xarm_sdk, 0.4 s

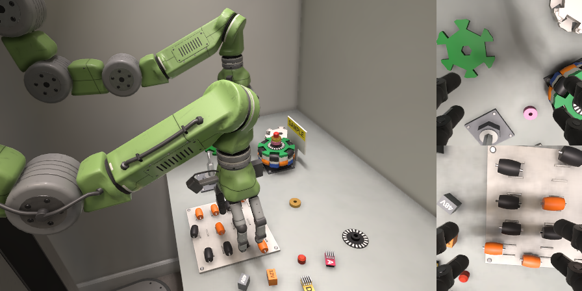R 423 -222 80, -1 -1 -100, 0 100 -1, 90, tips 18 -55 147, 18 50 147, -18 50 147, -18 -50 147. L 570 132 143, 0 0 -100, 79 -62 0, 99, tips 18 60 149, 18 -55 150, -18 -55 150, -18 55 150. Base. Camera 285 -613 513, 24 83 -51, 94 -33 -10
right.set_servo_cartesian([423.3, -222.0, 80.0, -179.5, -0.3, -180.0])
right.set_gripper_position(604)
right.move_thumb(18.4, -55.4, 147.0)
right.move_index(18.4, 50.2, 147.0)
right.move_middle(-18.4, 50.2, 147.0)
right.move_ring(-18.4, -50.2, 147.0)
left.set_servo_cartesian([570.0, 131.8, 142.6, 179.8, 0.0, 52.0])
left.set_gripper_position(666)
left.move_thumb(18.4, 59.9, 149.4)
left.move_index(18.4, -54.9, 150.0)
left.move_middle(-18.4, -54.9, 150.0)
left.move_ring(-18.4, 54.6, 149.9)
base.move(0.0, 0.0, 0.0)

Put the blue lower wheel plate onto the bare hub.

right.set_servo_cartesian([424.2, -218.3, 74.0, -179.7, 0.0, -180.0])
right.set_gripper_position(413)
right.move_thumb(18.4, -41.9, 147.0)
right.move_index(18.4, 32.2, 147.0)
right.move_middle(-18.4, 32.2, 147.0)
right.move_ring(-18.4, -32.3, 147.0)
left.set_servo_cartesian([550.7, 152.2, 130.9, 180.3, 0.4, 83.6])
left.set_gripper_position(819)
left.move_thumb(18.4, 69.0, 147.0)
left.move_index(18.4, -68.7, 146.8)
left.move_middle(-18.4, -68.7, 146.8)
left.move_ring(-18.4, 69.3, 146.7)
base.move(0.0, -0.1, 0.0)
